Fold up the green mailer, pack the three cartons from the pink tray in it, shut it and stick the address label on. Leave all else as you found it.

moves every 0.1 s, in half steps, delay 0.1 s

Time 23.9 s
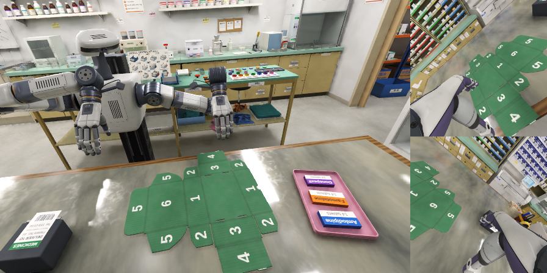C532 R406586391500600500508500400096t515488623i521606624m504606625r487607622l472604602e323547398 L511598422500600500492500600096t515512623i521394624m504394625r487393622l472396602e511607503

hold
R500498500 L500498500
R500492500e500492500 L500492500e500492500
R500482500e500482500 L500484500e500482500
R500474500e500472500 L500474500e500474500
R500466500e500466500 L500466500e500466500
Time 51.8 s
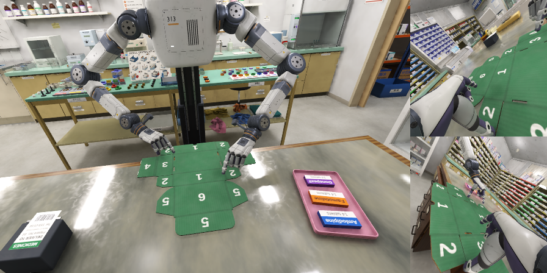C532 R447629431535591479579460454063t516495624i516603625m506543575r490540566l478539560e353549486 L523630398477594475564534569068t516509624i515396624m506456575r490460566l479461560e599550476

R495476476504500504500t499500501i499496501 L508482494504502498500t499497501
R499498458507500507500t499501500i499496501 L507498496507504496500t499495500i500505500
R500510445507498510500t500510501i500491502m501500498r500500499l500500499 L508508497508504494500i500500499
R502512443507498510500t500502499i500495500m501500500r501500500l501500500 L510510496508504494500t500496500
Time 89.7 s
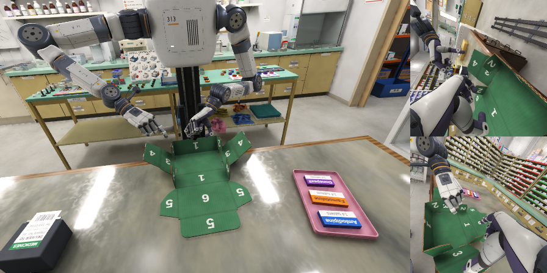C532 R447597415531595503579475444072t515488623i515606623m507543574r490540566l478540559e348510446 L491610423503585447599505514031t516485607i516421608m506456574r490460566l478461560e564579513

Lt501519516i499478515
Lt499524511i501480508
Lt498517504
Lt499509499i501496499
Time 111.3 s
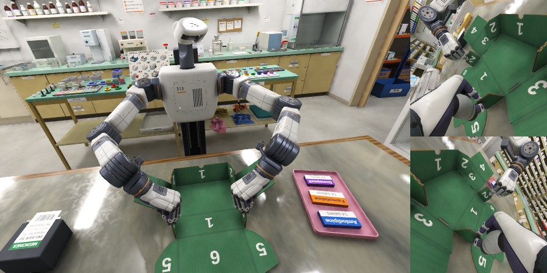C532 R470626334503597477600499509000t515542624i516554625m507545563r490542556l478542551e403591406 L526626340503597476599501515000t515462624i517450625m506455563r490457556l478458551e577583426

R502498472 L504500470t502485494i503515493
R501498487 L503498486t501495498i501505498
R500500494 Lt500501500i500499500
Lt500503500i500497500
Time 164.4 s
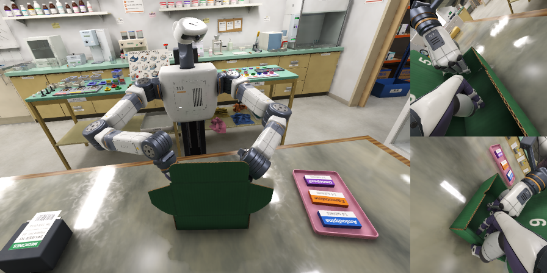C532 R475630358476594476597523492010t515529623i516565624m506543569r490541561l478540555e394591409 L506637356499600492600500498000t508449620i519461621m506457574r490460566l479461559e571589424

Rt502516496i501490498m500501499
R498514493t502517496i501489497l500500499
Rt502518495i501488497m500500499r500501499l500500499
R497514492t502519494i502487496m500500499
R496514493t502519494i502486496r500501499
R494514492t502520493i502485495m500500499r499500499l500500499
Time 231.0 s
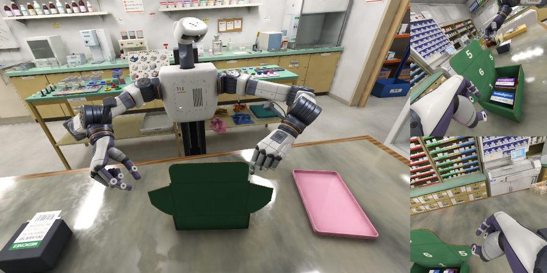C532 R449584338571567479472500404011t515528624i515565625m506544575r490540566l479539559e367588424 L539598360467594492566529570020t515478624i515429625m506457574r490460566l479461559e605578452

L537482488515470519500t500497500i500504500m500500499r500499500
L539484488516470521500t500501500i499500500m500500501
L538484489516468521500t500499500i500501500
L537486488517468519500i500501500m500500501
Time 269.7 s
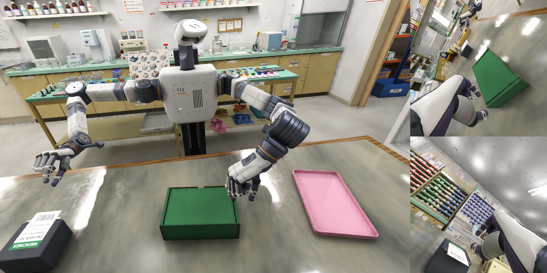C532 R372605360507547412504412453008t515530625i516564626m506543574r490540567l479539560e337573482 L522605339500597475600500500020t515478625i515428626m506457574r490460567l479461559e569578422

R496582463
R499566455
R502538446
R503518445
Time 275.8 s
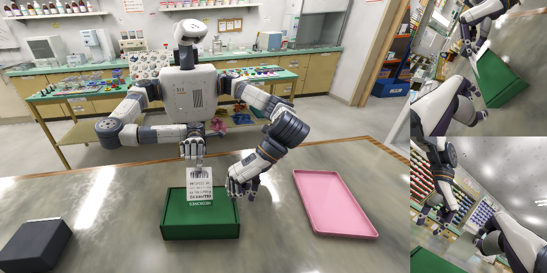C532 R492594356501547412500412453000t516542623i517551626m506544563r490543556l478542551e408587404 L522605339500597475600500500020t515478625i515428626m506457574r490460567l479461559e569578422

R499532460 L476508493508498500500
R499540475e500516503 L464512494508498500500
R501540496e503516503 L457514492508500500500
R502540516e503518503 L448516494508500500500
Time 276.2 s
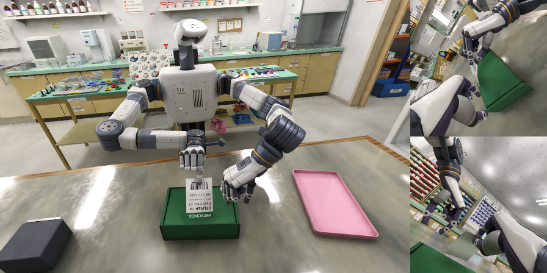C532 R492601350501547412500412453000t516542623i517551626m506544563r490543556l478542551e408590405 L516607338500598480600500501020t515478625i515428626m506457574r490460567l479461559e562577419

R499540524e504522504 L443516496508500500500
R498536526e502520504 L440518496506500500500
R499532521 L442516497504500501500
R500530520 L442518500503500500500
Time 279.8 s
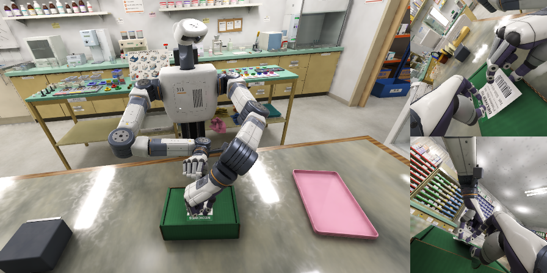C532 R491613358495547412486412454017t515522624i515565625m506543571r490541563l478539558e415600406 L492618338500599486600500499005t516467622i516439624m507456567r490460560l479460554e545581415

Rt501502500m500500502l501500501 L503484517r500499502
Rt501503500m500501502r500499501 L501496531t500506501i499493501m500500503r500500503l500501502
Rt501503500r500499501 L501516534
Rt500503500 L502526521m500500502r499500502l500500502
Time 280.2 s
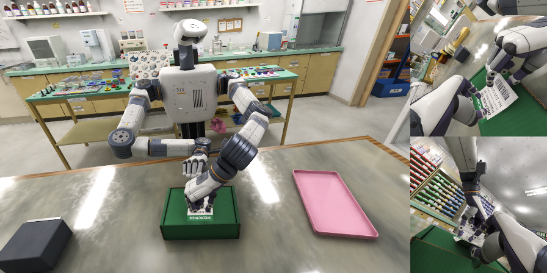C532 R491613358495547412486412454014t515524624i515564625m507543573r490540565l479539559e415600406 L492617342500599487600500499016t515475624i515431626m507457569r491459562l479460556e552584417

Rr500500501 L500520506m500500502r499500502l500500502
R501502501t500503500 Lm500500502
R500500506 Lt502502500i501498500m500500502r500500502l500500502
R502500510 Lm500500502
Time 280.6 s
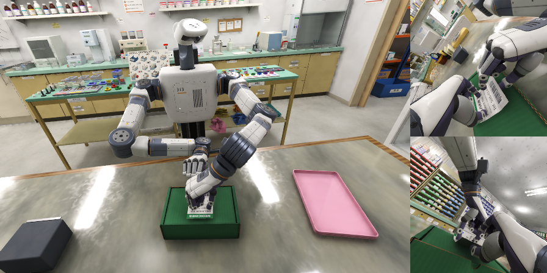C532 R491613358495547412486412454013t516526624i515564625m507543574r490540566l479539559e415600406 L492618344500599486600500499018t513477624i514430625m507457571r490459564l478461558e553585417

R500500511 Lt503502500m500500502
R500500514t499502500e502512504
R502498518500498503500e494516506
R501498523500496503500e492516506 Lt503502501
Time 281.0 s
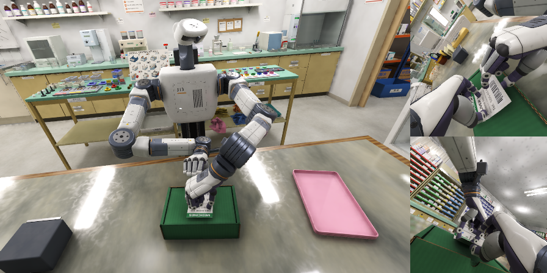C532 R491614360495547412486412454012t516527625i515564625m507543574r490540566l479539559e415602407 L492618344500599486600500499019t515478624i516430625m507457573r490459566l478460559e553585417

R501496525500494506500t499502500e489514506 Li500497501
R502498524500494506500e489514506 L503518497
R499500513t500502500e492512506 L503518497t501501501i499497501
R499502501501498501500e494506503
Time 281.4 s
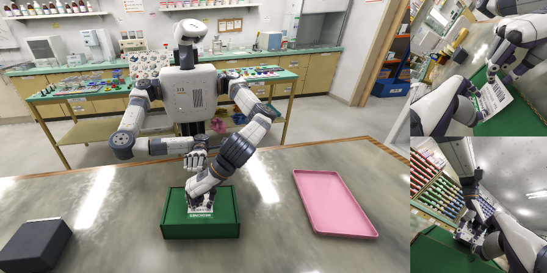C532 R492613365496547412491412454010t515529625i515564625m507543574r490540566l479539559e413604408 L492618344500599486600500499019t516478624i516430625m507457574r490459566l478460559e553585417

Rt500500499 Lt500502500i499496500
Lt500502500
hold
hold
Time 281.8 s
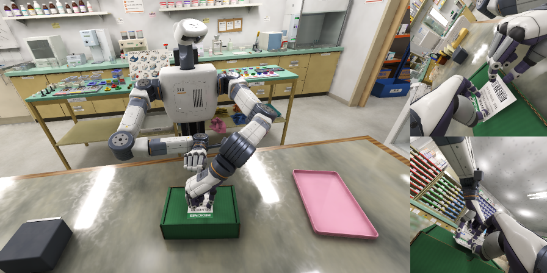C532 R491613365497547412492412453009t515529624i515564625m507543574r490540566l479539559e413605408 L492618344500599486600500499019t516477624i515429625m507457574r490459566l478460559e553585417

hold
R501504496
R501506493 Lt500503501i499496501
hold
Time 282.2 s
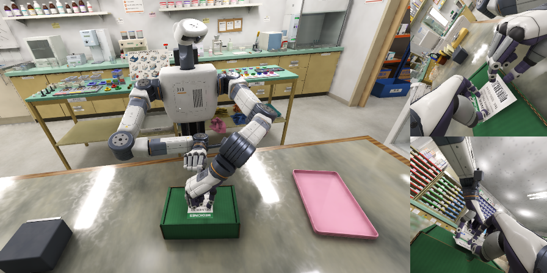C532 R491613365497547412492412453010t515529624i515564625m507543574r490540566l479539559e413605408 L492618344500599486600500499019t516477624i515429625m507457574r490459566l478460559e553585417

hold
R500502497
hold
R500502500i500501500 L501514496
R497498511502494504500e487508505 L503498497
R493492524503490508500t500498500i500502500e475514509 L503482503
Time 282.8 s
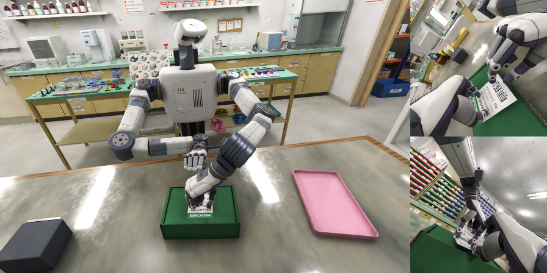C532 R492613365497547412492412453010t515529624i515565625m507543574r490540566l479539559e412605409 L492618344500599486600500499019t515477624i515429625m507457574r490459566l478460559e553585417

R481478532507490510500e465506508 L502480518t499503501
R468468533511494505500e460490504 L499490535t499499500i500502500e538504509
R455460526514498503500e455480501 L501518531t500498499e531514511
R448460514516500501500t500498500i499502500e451476503 L502534513i500503500
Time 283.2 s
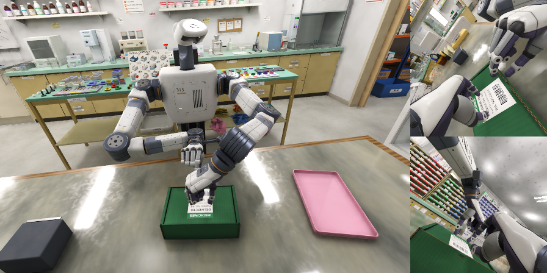C532 R487609371499552415499415448012t515527624i515566625m507543574r490540566l479539559e405605410 L492616348500599487600500499023t515480625i514426626m507457574r490459566l478460559e559585419

R445460503518500501500e449474504 L500530500
R443462498518500501500t500497500i500503500e445472505 L501514499i500501500
R443464496518500501500i500502500e445472508 L503498500t500499500
R445464494517500500500i500502500e448472511 L503480503
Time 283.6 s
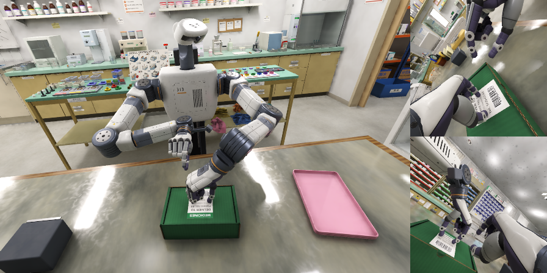C532 R477601373499562421500421438016t515525624i515568625m507543574r490540566l479539559e394599411 L492618349499599486600501499021t515479624i514428626m507457574r490459566l478460559e559586419

R453468494516500498500e454476511 L500478520i501501499
R465474499511500500500 L499488535500502500500
R480486500 L501518531
L503536514i500499500
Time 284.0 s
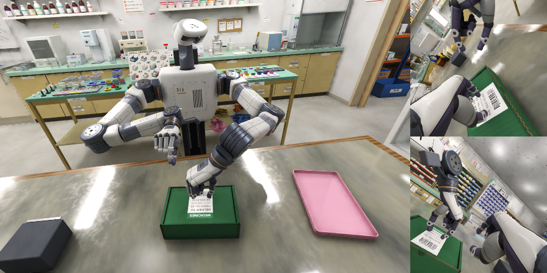C532 R468595373500569428500428431017t515524624i515570625m507543574r490540566l479539559e387595413 L493616354500599487600500499020t515478624i515429625m507457574r490459566l478460559e563587420

L500532503
L500512500
L500496500i500500501
L500478503
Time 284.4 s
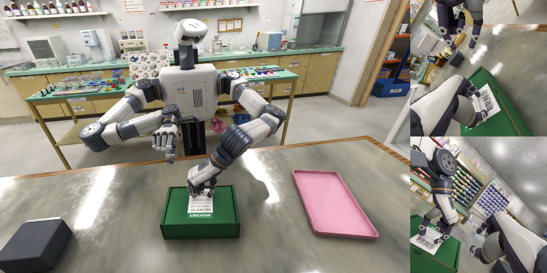C532 R468595373499569428500428431017t515524624i515570625m507543574r490540566l479539559e387595413 L493619355500599486600500499020t514478624i515429625m507457574r490459566l478460559e564588421

L499476518
L499488535
L501518531
L502534516
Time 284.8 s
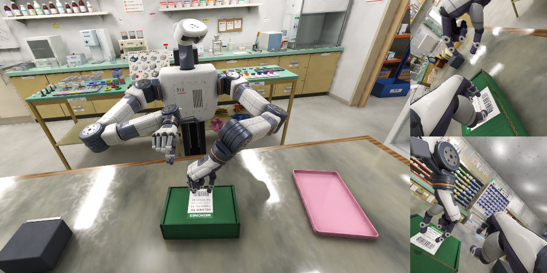C532 R468595372499569428500428431017t515524624i515570625m507543574r490540566l479539559e387596413 L493616359500599487600500498020t515478624i515429626m507457574r490459566l478460559e567589422

L500532503
L500516500
hold
Li500499500
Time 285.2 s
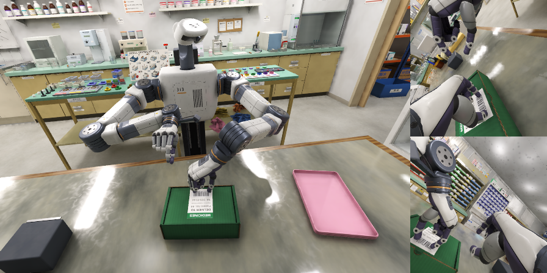C532 R468595373499569428500428431017t515524624i515570625m507543574r490540566l479539559e387595413 L493619360499599486600501499020t514478624i515429625m507457574r490459566l478460559e568591423

hold
R500500497 Lt501500500
Li500499500
hold
L501510499t502500501
L501492499e501488499
L507468498t502502501i500497501e503478497
L532448498i500498500e520472505
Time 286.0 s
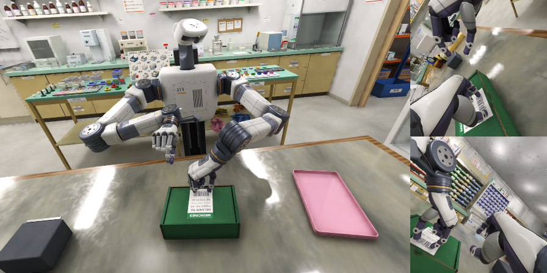C532 R468595372499569428500428431017t515524624i515570625m507543574r490540566l479539559e387595413 L493618360500599487600500498020t515478625i515428625m507457574r490459566l478460559e568590423

L564444500496500502500t499503500i500497500e539476515
L595452499494500500500i500499500e556478526
L607460498492500500500t499503499i500497500
L613464497493500499500i500498500
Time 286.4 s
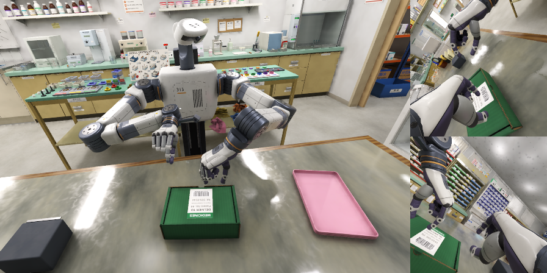C532 R468595372500569428500428431017t515524624i515570625m507543574r490540566l479539559e387595413 L509607360500599483600500499025t515481625i515425626m507457574r490459566l478460559e578584427

L612464499493500499500t500504500i500497500
L615464499494500500500t500503500
L612464499494500500500t500503500i500497500
L602468498494500500500t500502500e537478527
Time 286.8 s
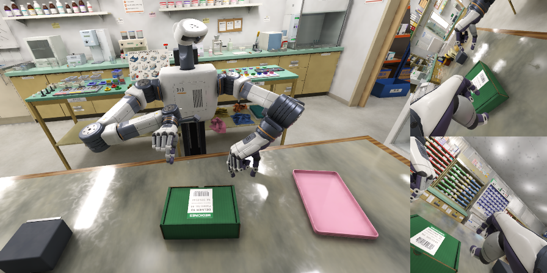C532 R468595372500569428500428431017t515524624i515570625m507543574r490540566l479539559e387595413 L532600359499598479600500499030t515484624i515422626m507457574r490459566l478460559e587582433

L582474498494500500500
L551486499
L520494500499500499500
hold
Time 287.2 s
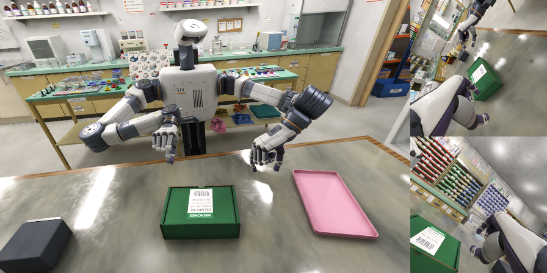C532 R468595372499569428500428431017t515524624i515570625m507543574r490540566l479539559e387596413 L543596359499597476600501498032t515486624i515421625m507457574r490459566l478460559e591580436

hold
hold
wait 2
R500500503
hold
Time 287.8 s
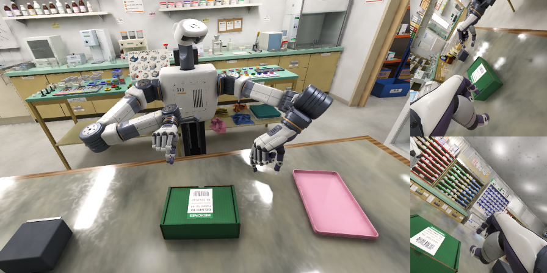C532 R468595372499569428500428431017t515524624i515570625m507543574r490540566l479539559e387596413 L543596359500597476600500499032t515486624i515421625m507457574r490459566l478460559e591580436

hold
hold
L477508489t500498500i500501500
L450516477503500500500
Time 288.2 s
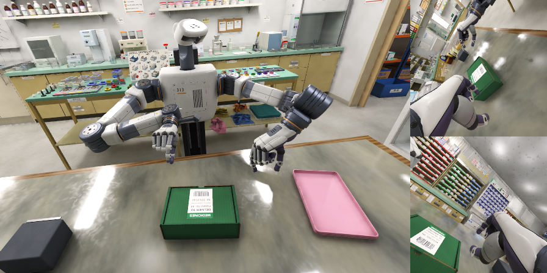C532 R468595373499569428500428431017t515524624i515570625m507543574r490540566l479539559e387596413 L543596359500597476600500499032t515486624i515421625m507457574r490459566l478460559e591580436

R500500500 L420526465t501493499i501507499
L406530457503500500500t500497500i500504500
L394534454504500501500t500494499i500506499
L396534453t500499500i500501500
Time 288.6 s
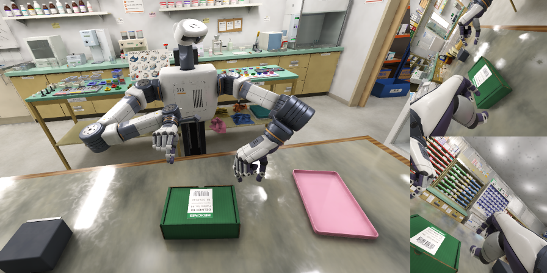C532 R468595373499569428499428431017t515524624i515570625m507543574r490540566l479539559e387596413 L527601352500598478600500498025t515481624i515426625m507457574r490459566l478460559e582581430

L396534453503500500500t500495499i500506499e414494454
L397534454504500498500t500499501i500501501
L397532454t500496500i500504500
L403536460503498500500t500500501i500499501
